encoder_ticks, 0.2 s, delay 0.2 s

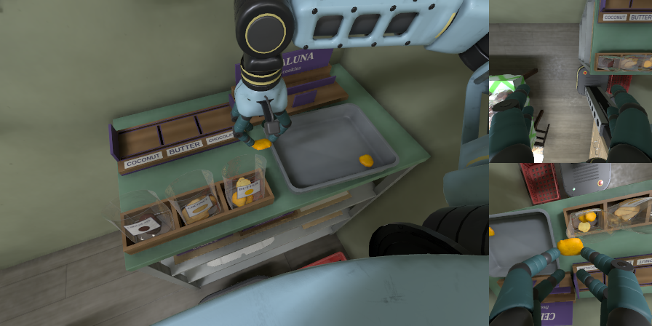R joints 109 49 -97 123 101 -92 -7, 389 -154 1066, 5 -6 -100, 17 98 -5, 28, tips 18 -22 131, 19 22 131, -19 17 130, -19 -16 130. L joints 154 75 -116 117 122 -115 136, 329 320 1221, 0 0 -100, 0 -100 0, 112, tips 19 66 131, 19 -66 131, -19 -66 131, -19 66 131. Torso joints 730. Base. Head -20 57. Camera 118 -23 1416, 51 -18 -84, -34 -94 0
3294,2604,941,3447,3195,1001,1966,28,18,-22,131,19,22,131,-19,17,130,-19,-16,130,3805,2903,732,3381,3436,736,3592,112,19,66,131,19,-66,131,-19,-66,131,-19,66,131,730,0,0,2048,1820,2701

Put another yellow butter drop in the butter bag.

3232,2532,933,3443,3175,1073,1918,13,18,-19,130,19,16,130,-19,17,130,-19,-16,130,3805,2903,732,3381,3437,736,3592,112,19,66,131,19,-66,131,-19,-66,131,-19,66,131,730,0,0,2048,1821,2700
